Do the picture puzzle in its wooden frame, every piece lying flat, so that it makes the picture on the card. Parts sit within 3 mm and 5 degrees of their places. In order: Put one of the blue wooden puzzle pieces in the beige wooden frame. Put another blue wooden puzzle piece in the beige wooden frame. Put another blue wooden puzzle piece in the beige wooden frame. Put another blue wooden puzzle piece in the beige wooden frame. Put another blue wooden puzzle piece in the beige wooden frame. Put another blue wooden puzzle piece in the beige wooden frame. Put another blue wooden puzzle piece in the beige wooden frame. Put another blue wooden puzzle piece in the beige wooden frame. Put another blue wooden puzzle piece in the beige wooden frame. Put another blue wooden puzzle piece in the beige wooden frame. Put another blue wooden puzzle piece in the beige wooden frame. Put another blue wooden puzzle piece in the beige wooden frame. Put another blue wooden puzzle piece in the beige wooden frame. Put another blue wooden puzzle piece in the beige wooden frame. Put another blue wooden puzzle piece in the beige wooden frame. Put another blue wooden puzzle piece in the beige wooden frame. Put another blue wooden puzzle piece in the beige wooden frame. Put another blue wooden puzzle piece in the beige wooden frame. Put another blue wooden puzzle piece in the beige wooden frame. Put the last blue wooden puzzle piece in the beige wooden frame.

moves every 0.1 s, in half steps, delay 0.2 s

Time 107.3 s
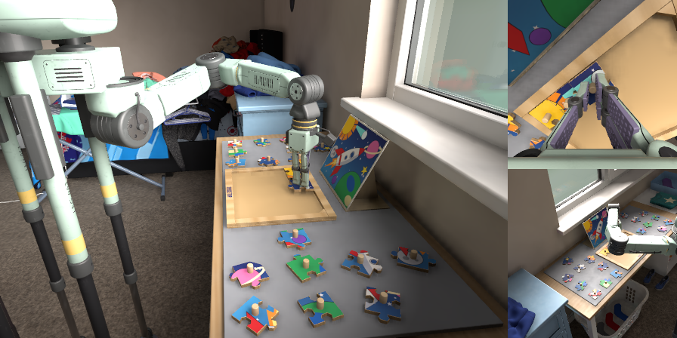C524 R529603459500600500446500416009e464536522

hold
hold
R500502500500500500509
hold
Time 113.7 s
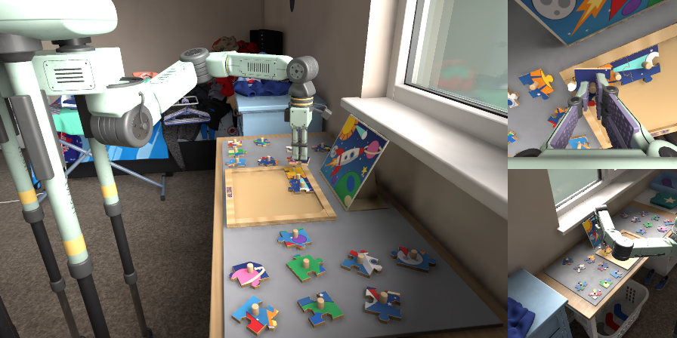C524 R530593481500600500474500403009e451532528

R501500377499470502500
R500500401498478499500
R500504429498486499500
R500518458498492499500
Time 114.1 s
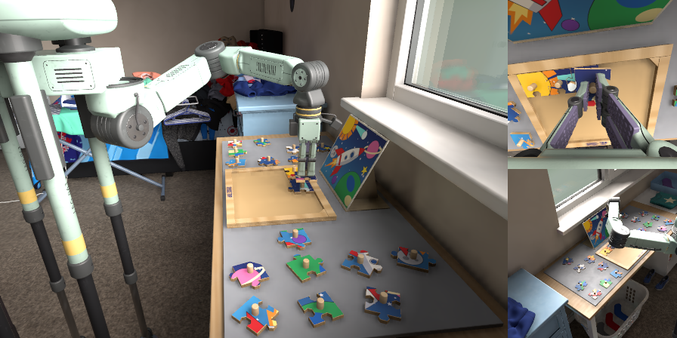C524 R530593453500600501498501400009e465527518

R500532482498496499500
R500534496
R500530500
R500516500
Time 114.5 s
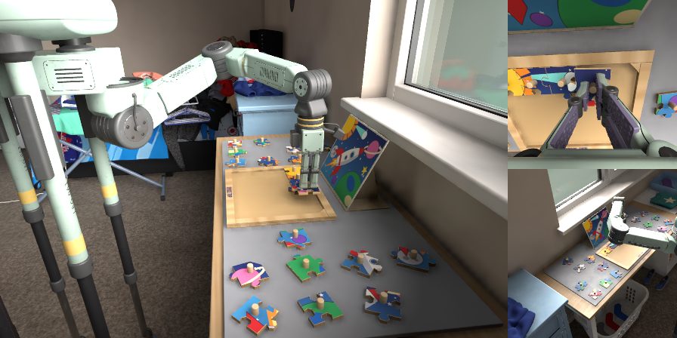C524 R530598445500600500504500400009e471527513

R500504500500500500500
hold
hold
R500502500500498500500
R500504500500494500500
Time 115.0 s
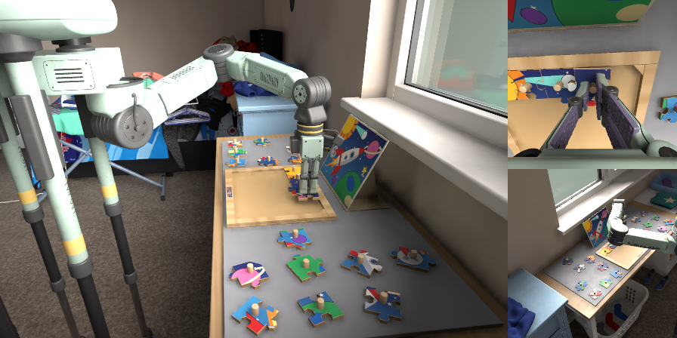C524 R530601445500600500504500400009e471529514

R500508500
R501510503500498500500
R499510502
R500510500
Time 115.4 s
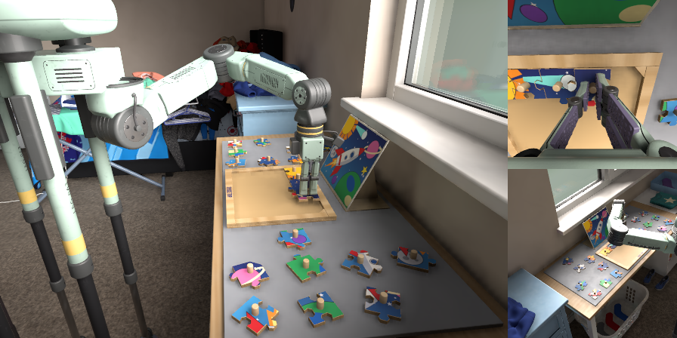C524 R530602445500600500507500400009e471529514

R502510501
hold
R500502500
hold
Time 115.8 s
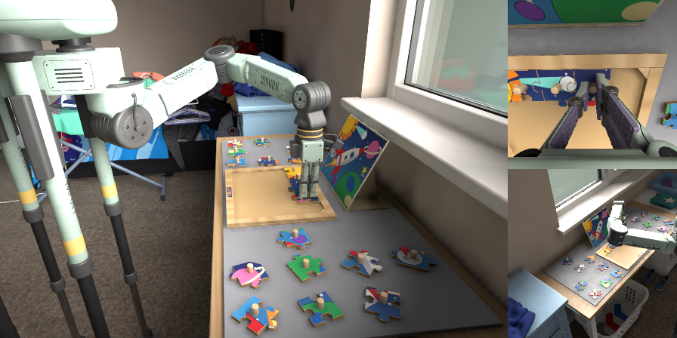C524 R530604446500600500507500400009e472530514

hold
R500502500500500500509
hold
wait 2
R500496500500500500508
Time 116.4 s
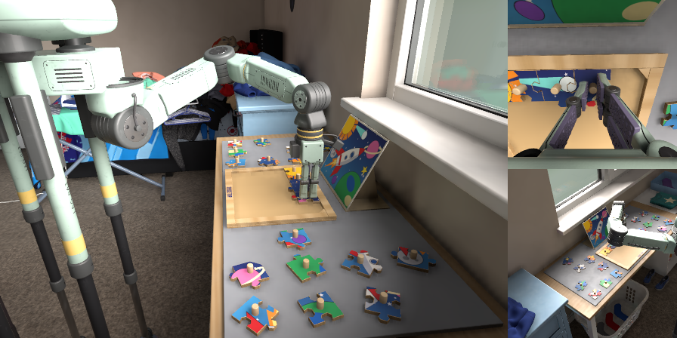C524 R530604446500600500507500400018e472530514

R500490500
R499480497
R496470494
R490466480
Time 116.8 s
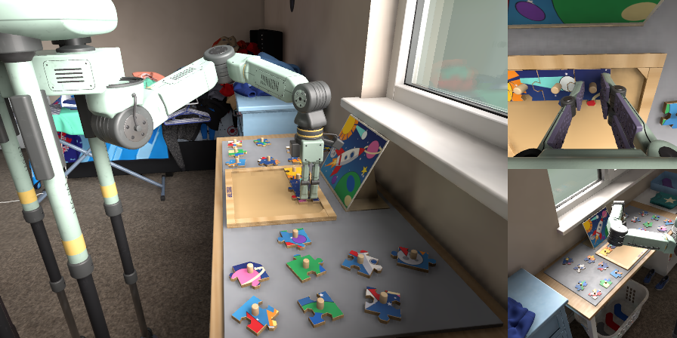C524 R530603445500600500507500400026e471529514

R477468460500502500500e510494487
R461476433e526518483
R446488408500504500500e539516470
R436496391500506500500
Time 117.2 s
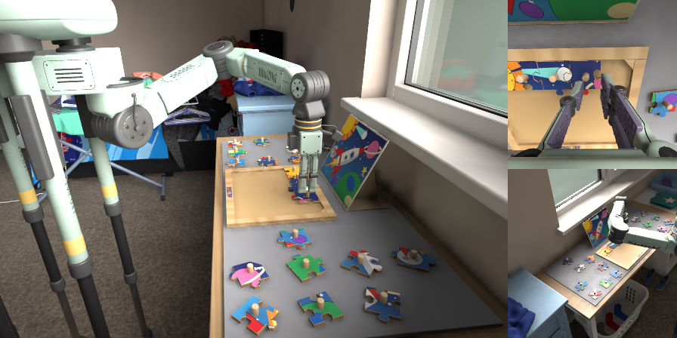C524 R527596441500600500507500400026e472527512

R432498382500506500500
R434500383499504502500
R433500384499506502500e560518420
R431502384500506500500e561526414
